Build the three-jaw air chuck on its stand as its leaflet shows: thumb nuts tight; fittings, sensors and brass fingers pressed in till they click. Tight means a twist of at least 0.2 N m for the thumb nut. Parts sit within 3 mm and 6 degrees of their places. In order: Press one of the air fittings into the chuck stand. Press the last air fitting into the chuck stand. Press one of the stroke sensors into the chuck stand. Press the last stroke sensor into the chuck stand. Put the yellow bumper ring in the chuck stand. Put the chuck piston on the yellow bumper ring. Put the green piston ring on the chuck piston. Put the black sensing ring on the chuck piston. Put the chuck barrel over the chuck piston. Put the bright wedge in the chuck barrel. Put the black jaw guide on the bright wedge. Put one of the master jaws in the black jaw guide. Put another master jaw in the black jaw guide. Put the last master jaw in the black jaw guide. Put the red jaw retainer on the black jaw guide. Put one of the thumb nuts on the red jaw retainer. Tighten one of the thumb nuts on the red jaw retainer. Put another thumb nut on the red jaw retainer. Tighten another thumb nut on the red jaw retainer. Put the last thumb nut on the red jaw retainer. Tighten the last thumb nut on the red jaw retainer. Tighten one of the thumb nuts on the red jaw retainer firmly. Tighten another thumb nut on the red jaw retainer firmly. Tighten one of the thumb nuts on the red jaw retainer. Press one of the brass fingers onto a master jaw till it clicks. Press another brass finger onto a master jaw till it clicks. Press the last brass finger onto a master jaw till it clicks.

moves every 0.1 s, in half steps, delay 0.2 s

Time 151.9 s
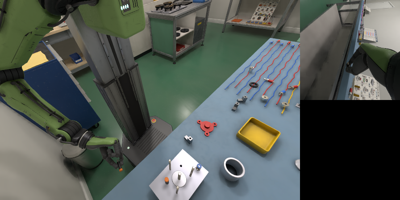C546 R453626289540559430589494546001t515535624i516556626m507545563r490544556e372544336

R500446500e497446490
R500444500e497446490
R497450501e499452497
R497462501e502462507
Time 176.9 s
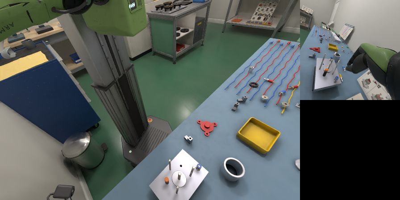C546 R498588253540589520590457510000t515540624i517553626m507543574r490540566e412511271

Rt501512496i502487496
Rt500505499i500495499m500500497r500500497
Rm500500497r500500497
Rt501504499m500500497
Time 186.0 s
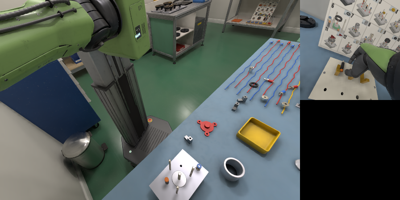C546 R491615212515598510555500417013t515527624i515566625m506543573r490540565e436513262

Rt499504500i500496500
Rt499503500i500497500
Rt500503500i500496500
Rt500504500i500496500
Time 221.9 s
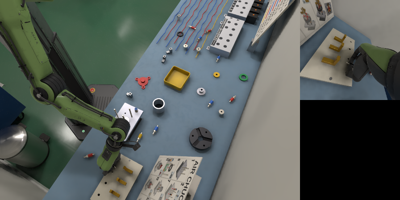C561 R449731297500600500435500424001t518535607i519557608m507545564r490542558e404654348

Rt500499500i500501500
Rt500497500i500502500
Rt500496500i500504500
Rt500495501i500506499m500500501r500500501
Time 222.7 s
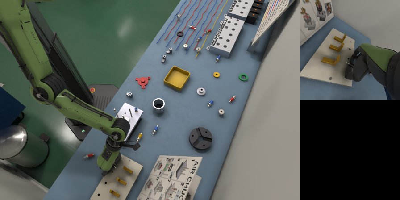C561 R449731297500600500435500424010t518529607i519563607m507544566r490542559e404654348

Rm500499504r500499503
hold
Rr500500501
Rr500500501
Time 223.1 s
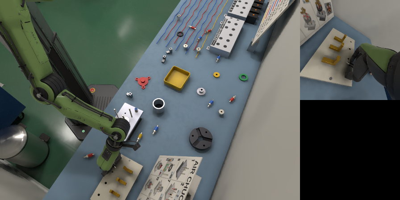C561 R449731297500600500435500424009t518530607i518564608m507543574r490540565e404654348

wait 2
R500498500
R500488500e500490500
R500474500e500474500
R499466502e500466500
R499472502e500472500
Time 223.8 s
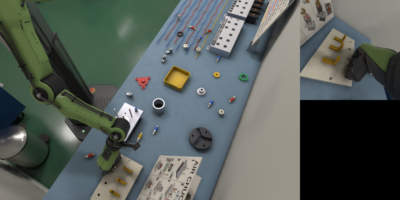C561 R449730297500600500435500424009t518530607i518564608m507543574r490540566e404653348

R499486502
hold
hold
hold
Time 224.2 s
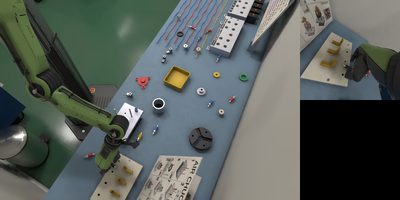C561 R449725297500600500435500424009t518530607i518564608m507543574r490540566e404648348

hold
hold
Rt500497505i499505507
Rt500485514i497518515
Rt501470517i497533516
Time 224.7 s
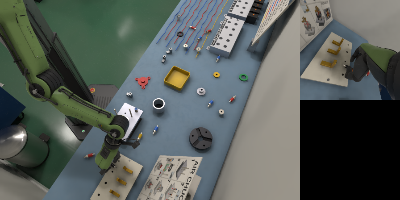C561 R449725297500600500435500424010t518529608i517565610m507543574r490540566e404648348

Rt501464512i499532509
Rt499472503
Rt497486498i501509498
Ri500504499
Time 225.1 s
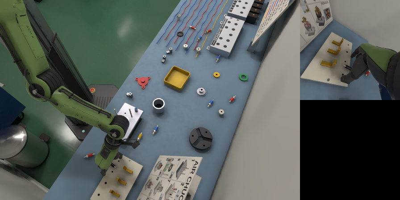C561 R449725297500600500435500424060t519497625i515600625m507543574r490540566e404648348

Rt498498499
hold
hold
hold
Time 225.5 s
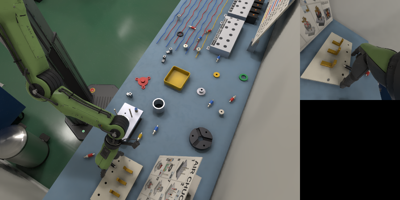C561 R449725297500600500435500424072t515488623i515606624m507543574r490540566e404648348

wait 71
R500476500497498503500t500513502i500489502
R501454498496498505500t500518502i500483502
R498448496496492507500t500517501i500485501
R493456496501486511500t500512500i500489500
R490464497502484513500t500512500i500490500
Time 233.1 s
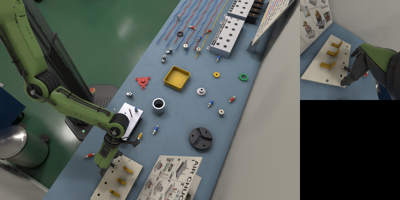C561 R449719297498600498436497423052t516501625i515592626m507543574r490540566e401647346

R490472497502484513500t500516500i500489500
R490480497504482514500i500489500
R491484495505482512500t500510500i500488500
R491488495505482512500t500498500i500498500
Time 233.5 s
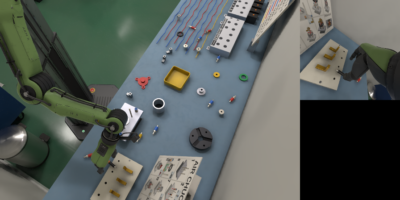C561 R447712296490599498445493417033t515514625i515581626m507543574r490540566e398646344

R488490495504484511500t500503499i501494499m500500499r500500499
R488490495504484511500t500501500i500495500m500500501r500501500
R490490494505482512500t500504500r500501500
R491492495505482512500t499503500r500500501
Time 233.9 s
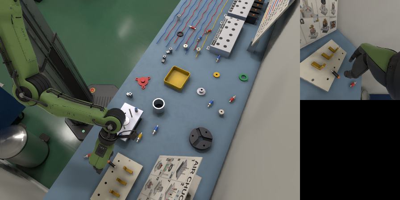C561 R444709295481598500457491410023t515521624i515573626m507543574r490540566e396645342

R491492495505484512500i500497499m500501500
R490492497505484512500t500508499i501492498m500500497r500500498
R490490497505484512500t500501500i499500500m499500500r500500499
R488490495505484512500
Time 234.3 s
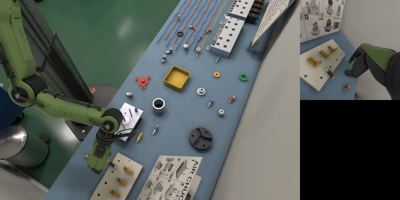C561 R442707294472596500470491405015t515525624i515567626m507543575r490540566e394644341

R490490494505482512500i499504501m500500502r500500501
R491490495505482512500
R490490497505484512500
R490490497505484512500
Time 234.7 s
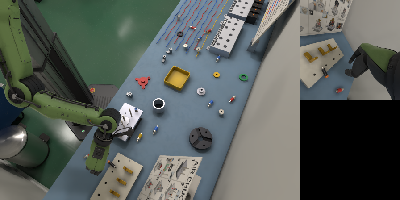C561 R439705293463593500482493402013t515527624i515567626m506543574r490540565e392643339

R490490497505484512500
R491490495505484512500
R490490494504484514500
R490490497504484514500
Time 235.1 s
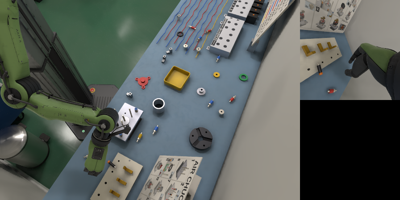C561 R436703292454589497497495400014t515526624i515567626m507543575r490541566e390642337

R490490497504484514500
R491488495504484514500
R491488495504484514500
R490490497505486515500
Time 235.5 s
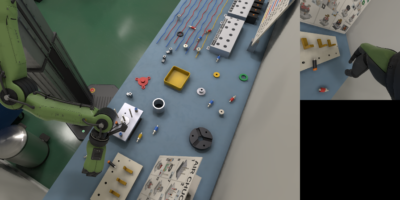C561 R434701291447584495507499400014t515526624i515567626m507543575r490541566e388641336

R491490498505486515500
R493488496504484514500
R491488495504484514500
R491488495504484514500
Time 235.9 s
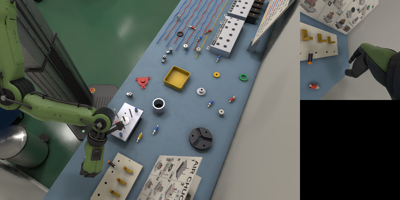C561 R432698289439579491518504402014t515526624i515567626m507543575r490541566e387639335

R491488495504486514500
R493488496504486514500
R491490498505484515500
R491488498505484515500
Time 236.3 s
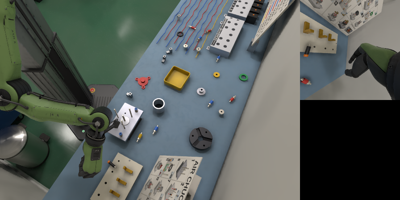C561 R430695288432571486530510405014t515526624i515567626m507543575r490541566e385638334

R493488496504486514500
R491488495504486514500
R493488496504484514500
R493488496505484515500
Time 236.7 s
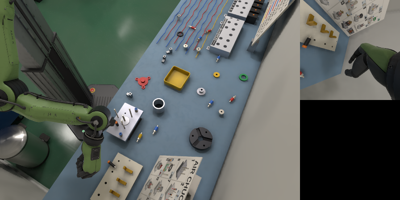C561 R428693287427565481538516409014t515526624i515567626m507543575r490541566e384637333

R493488496505486515500
R493488496504486514500
R494486495504486514500
R494486495504486517500
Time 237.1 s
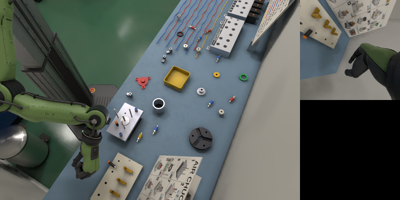C561 R426690286422557474546523414014t515526624i515567626m507543575r490541566e382635332

R494486498504486517500
R494488498505486515500
R494488498504486514500
R495488496504486514500
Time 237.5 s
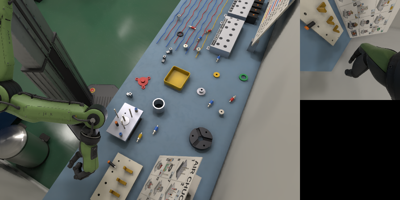C561 R425687285419549467552531420014t515526624i515567626m507543575r490541566e381634330

R495486496504486517500
R494486495504486517500
R495486496503486515500
R495488496503486515500
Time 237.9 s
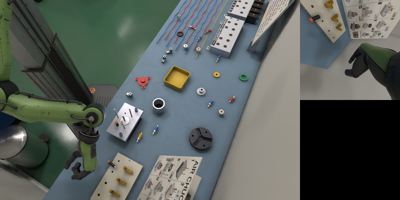C561 R424684284418541460556540427014t515526624i515567626m507543575r490541566e380632329

R494488498504486517500
R497486497504486517500
R497486497504486517500
R497488497503486515500
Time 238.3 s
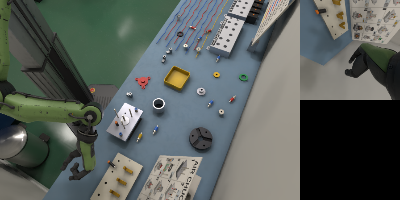C561 R423681282418533452558548434014t515526624i515567626m507543575r490541566e379631328

R497488497503486515500
R497486497504486517500
R497486497504488517500
R497486497503488515500
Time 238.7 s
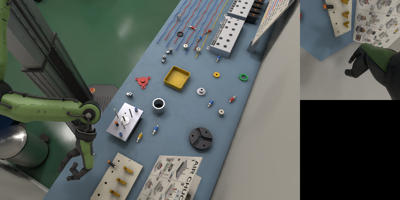C561 R422678281421524444558556442014t515526624i515567626m507543575r490541566e378629327

R497486497503486515500
R497488497504486517500
R500488497504488517500
R500486497504488517500
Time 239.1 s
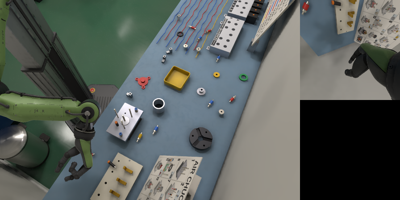C561 R422675280425515436556566450014t515526624i515567626m507543575r490541566e377627326

R500486497504486517500
R498488499504486517500
R498488499503488515500
R498486499503488515500
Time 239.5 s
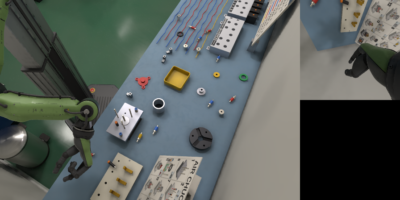C561 R422672280429509430552573456014t515526624i515567626m507543575r490541566e376626325

R501486498503488518500
R501488498503488518500
R501488498501486517500
R501488498501486517500
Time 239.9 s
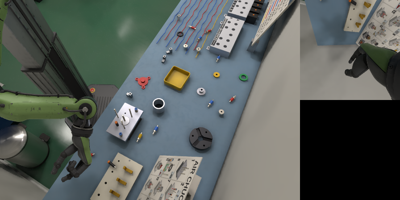C561 R422669279436501423546581463014t515526624i515567626m507543575r490541566e376624324

R501488498503488518500
R500488500503488518500
R503488500501488517500
R503488500503488515500
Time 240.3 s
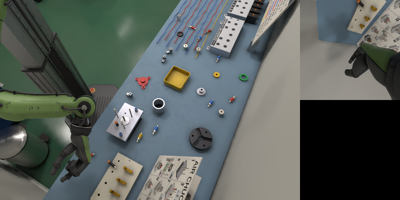C561 R423666278443495418539586468014t515526624i515567626m507543575r490541566e375622323

R503488500501488517500
R503490500503488518500
R503490500503488515500
R502494501502492510500
